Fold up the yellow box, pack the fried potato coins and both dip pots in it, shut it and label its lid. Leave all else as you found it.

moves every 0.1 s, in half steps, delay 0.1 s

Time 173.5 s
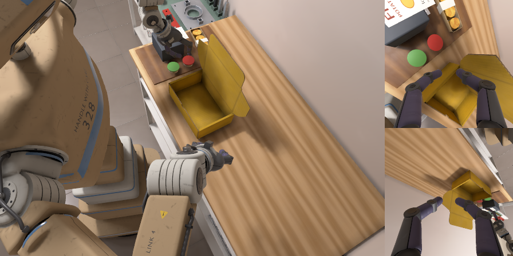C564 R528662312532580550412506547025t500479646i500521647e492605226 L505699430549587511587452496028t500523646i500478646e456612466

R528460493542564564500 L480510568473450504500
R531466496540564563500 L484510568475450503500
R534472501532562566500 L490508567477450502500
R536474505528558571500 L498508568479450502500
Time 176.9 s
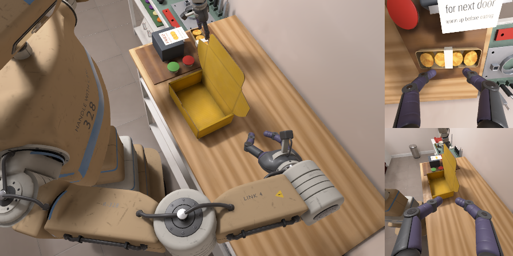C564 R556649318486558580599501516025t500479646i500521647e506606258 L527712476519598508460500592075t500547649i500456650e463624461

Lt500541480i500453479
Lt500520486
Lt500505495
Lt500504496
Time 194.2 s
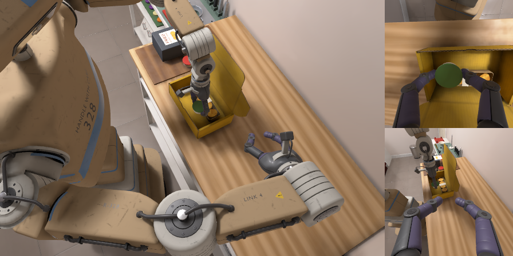C564 R556649317486557581599502516025t500479646i500521647e506606258 L521708373504600492451509587043t500530646i500470646e486617417

hold
L495498504
hold
hold
hold
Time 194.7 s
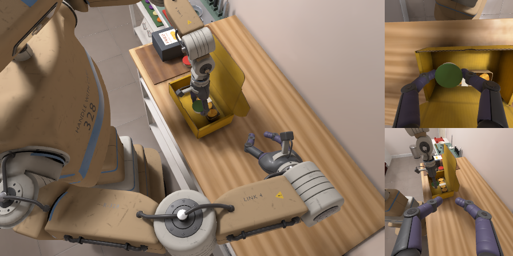C564 R556649317486557581599502516025t500479646i500521647e506606258 L521708374505600492451509587043t500530646i500470646e486617417

L494520501e503508492
L494542501
L493556499
L494560501
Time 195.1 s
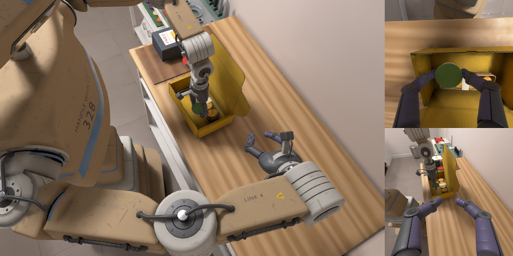C564 R556649317486557581599502516025t500479646i500521647e506606258 L521714374504600492451509587043t500530646i500470646e486618416

L496556502
L496550500
L496540500
L496530502t500494499i500510498
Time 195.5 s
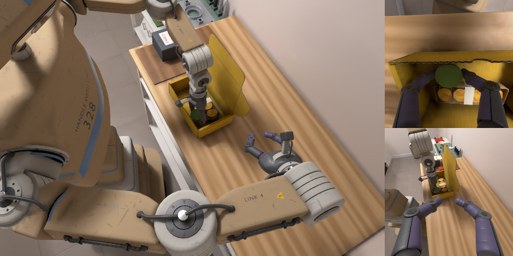C564 R556649317486557581599502516025t500479646i500521647e506606258 L520726373504600492451509587043t500530646i500470646e486627414

L497516504t500498500i500503500
Lt500501500i500499500
Lt500503500i500497500
Lt500505500i500495500
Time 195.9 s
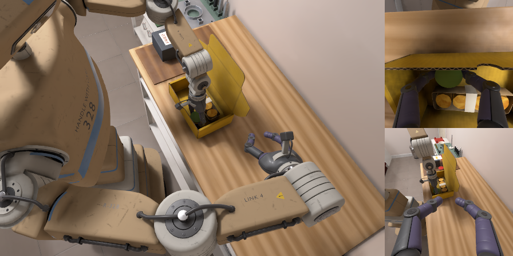C564 R556649317486557581599502516025t500479646i500521647e506606258 L520729373504600492451509587047t500532646i500469647e486630413

Lt500509500i500491500
Lt500507500i500493500
hold
Lt500501500
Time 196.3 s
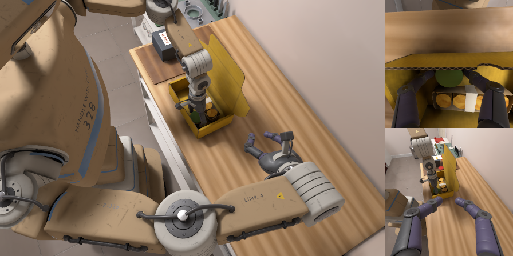C564 R556649317486557581599502516025t500479646i500521647e506606258 L520729373504600492451509587062t500540646i500461647e486630413

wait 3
L496454502
L496412502t500505500i500495500
L494392510e500424522
L486402522e494430529
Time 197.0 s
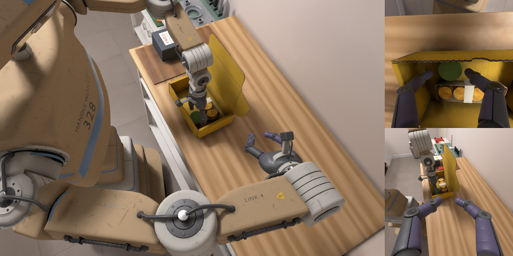C564 R556649317486557581599502516025t500479646i500521647e506606258 L521721373505600492451509587065t500541646i500460647e486625416

L474428555501504502500t500502500
L460456586501508502500
L453480605501514502500i500499500
L452488610500522500500
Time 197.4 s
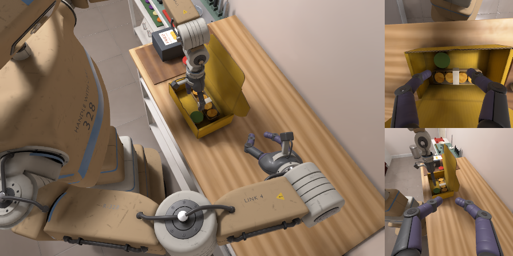C564 R556649317486557581599502516025t500479646i500521647e506606258 L516706383505600493453509588073t500545646i500456647e483613428

L451494609501526502500
L452494606501526502500e447488584
L453496605501526502500e444488576
L455496604501528502500e439492575
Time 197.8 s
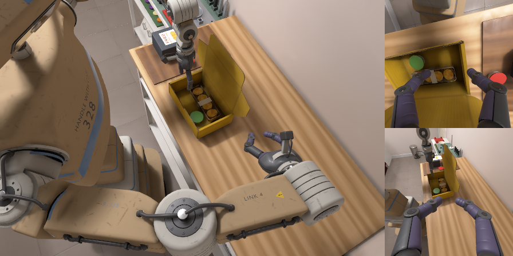C564 R556649317486557581599502516025t500479646i500521647e506606258 L507705405504600492468509594074t500545646i500455647e473611448

L458498605501528502500e439496566
L462498603501526502500e440500556
L468496598500526500500e444498545
L478494596500526500500e452500534
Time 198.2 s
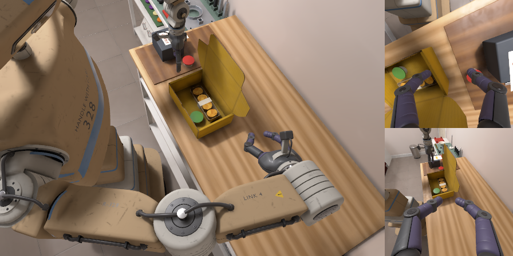C564 R556649317486557581599502516025t500479646i500521647e506606258 L498705427501600491487509599074t500545646i500455647e459610463

L500492587502526499500e472508520
L524492573503528501500e501510502
L551494540503528501500
L568500507503526501500
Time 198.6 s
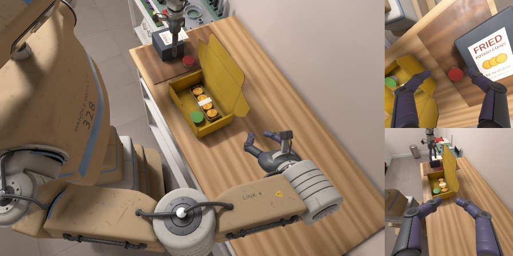C564 R556649318486557581599502516025t500479646i500521647e506606258 L497704444500600491503509600074t500545646i500455647e452611469

L562518490502526499500
L544532490502526499500
L521526497
L505508497501506497500
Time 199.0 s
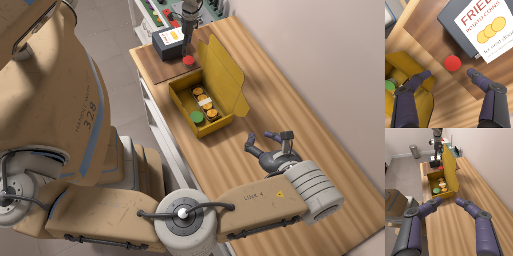C564 R556649317486557581599502516025t500479646i500521647e506606258 L510707446497600491524509597074t500545646i500455647e463612460

hold
hold
L497496499500500500500
hold
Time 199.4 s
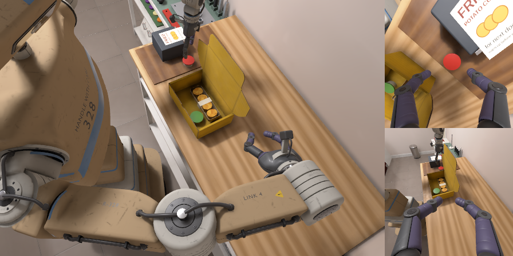C564 R556649318486557581599502516025t500479646i500521647e506606258 L511709446498600492527508596074t500545646i500455647e464613460

L497512499
L498540501
L499562503
L499568503
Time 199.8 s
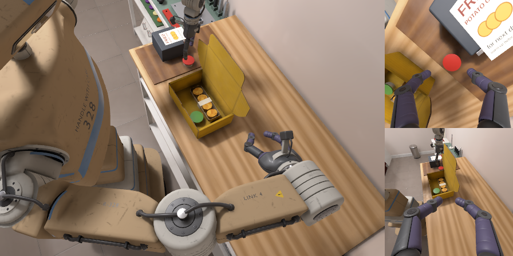C564 R556649317486557581599502516025t500479646i500521647e506606258 L511712446498600492527509596074t500545646i500455647e465615459

L498562501
L497550499
L497532499
hold
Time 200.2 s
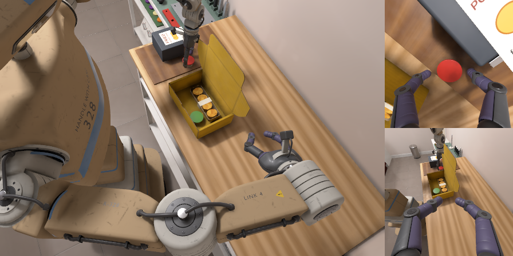C564 R556649318486558581599502516025t500479646i500521647e506606258 L512726447497600492527509596074t500545646i500455647e467624457

hold
hold
Lt500495500i500505500
hold
Li500505500
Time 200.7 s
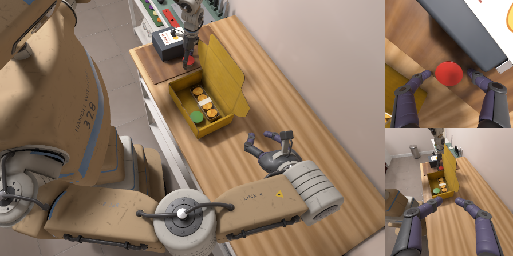C564 R556649317486557581599502516025t500479646i500521647e506606258 L512728447498600492527508596072t500545646i500456647e468625457

Lt500495500i500505500
Lt500495500i500505500
Lt500495500i500505500
Lt500495500i500505500
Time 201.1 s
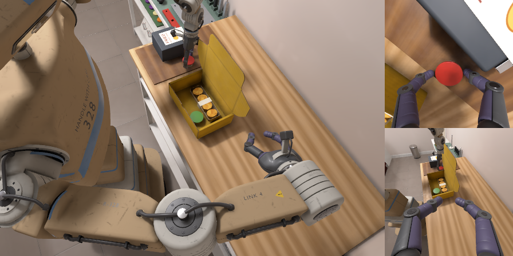C564 R556649317486557581599502516025t500479646i500521647e506606258 L512728447498600492527508596058t500537646i500463647e468625457

Lt500495500i500505500
Lt500495500i500505500
Lt500499500i500501500
Lt500496499i500506499
Lt500493498i500511498
Lt500491498i500514497
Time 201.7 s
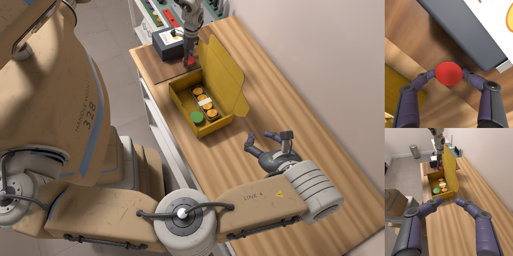C564 R556649317486557581599502516025t500479646i500521647e506606258 L512728447498600492527508596050t500533646i500466647e468625457

hold
Lt500491498i500515497
Li500514497
hold
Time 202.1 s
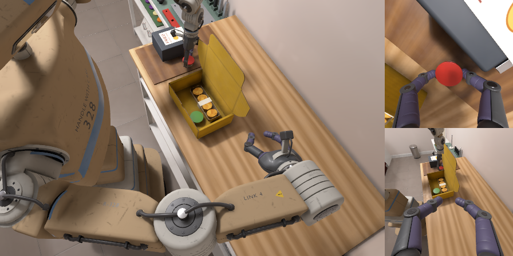C564 R556649317486557581599502516025t500479646i500521647e506606258 L512728447498600492527508596047t500531646i500468646e468625457

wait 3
L497496495
hold
L498496496
hold
hold
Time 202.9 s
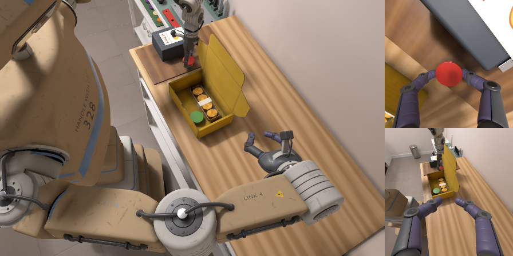C564 R556649317486557581599502516025t500479646i500521647e506606258 L512728446498600492527508596046t500531645i500468646e468625457

L497458499
L497420499
L496400497
L488404497499498503500
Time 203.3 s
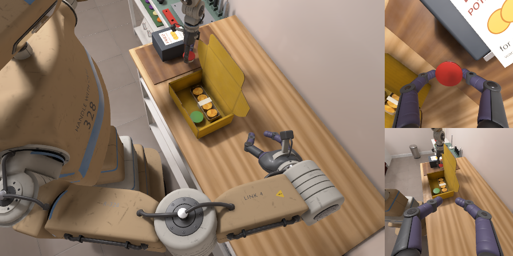C564 R556649318486557581599502516025t500479646i500521647e506606258 L512718446498600492527508596046t500531645i500468646e466621458

L456426501499488503500
L425454501500478500500
L412478485500472500500
L424490459498470501500e461498526
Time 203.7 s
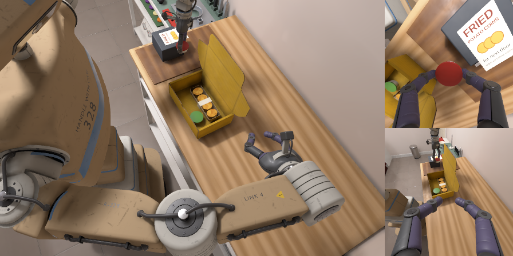C564 R556649317486557581599502516025t500479646i500521647e506606258 L502705446499600492517508598046t500531645i500468646e457613466

L461496430499470503500
L495498409499470503500
L517498398500470500500
L525498401500470500500
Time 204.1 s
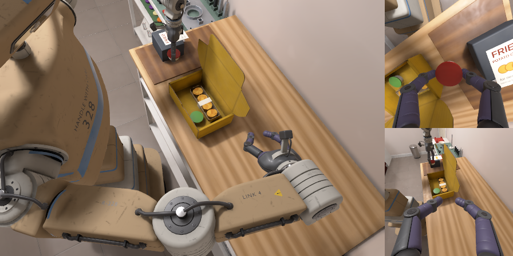C564 R556649318486558581599502516025t500479646i500521647e506606258 L496704432500600492496508600046t500531645i500468646e455612467

L528498406498470501500
L530498412498470501500e561500439
L530498416499472498500
L529498419499472498500
